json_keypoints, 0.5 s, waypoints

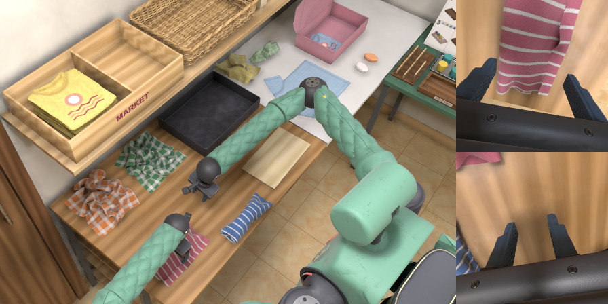R 680 18 916, 21 1 -98, 98 6 21, 40. L 587 242 893, 11 1 -99, -99 -6 -11, 88. Base. Camera -25 700 2474, 39 -46 -80, -73 -68 4
{"right": {"points": [654.9, 16.6, 1032.8, 651.3, 16.5, 909.2, 709.6, 20.2, 922.0]}, "left": {"points": [574.5, 240.8, 1011.8, 533.6, 239.3, 886.8, 640.9, 245.4, 898.3]}, "base": [0.0, 0.0, 0.000]}

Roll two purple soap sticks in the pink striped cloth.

{"right": {"points": [769.4, -38.0, 1033.5, 751.7, -39.5, 911.1, 811.0, -35.1, 917.1]}, "left": {"points": [601.9, 225.3, 1010.8, 552.2, 222.9, 888.3, 663.0, 229.3, 893.5]}}
